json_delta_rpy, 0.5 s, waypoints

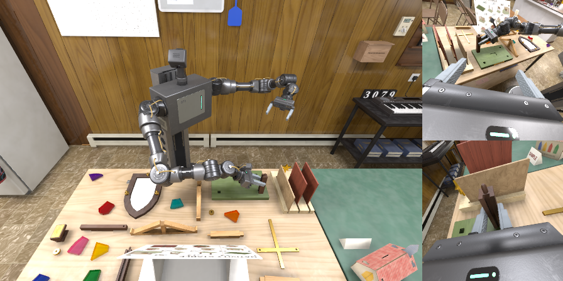R 714 -40 108, 63 65 -42, 72 -69 0, 23. L 557 293 293, 18 -90 -39, -98 -20 0, 110. Base. Camera 993 -686 882, -56 56 -62, 70 71 1

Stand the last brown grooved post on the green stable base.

{"right": {"position": {"x": 0.1, "y": 0.1, "z": -0.2}, "grip": 0.36}, "left": {"position": {"x": 0.0, "y": -0.2, "z": 0.0}}}
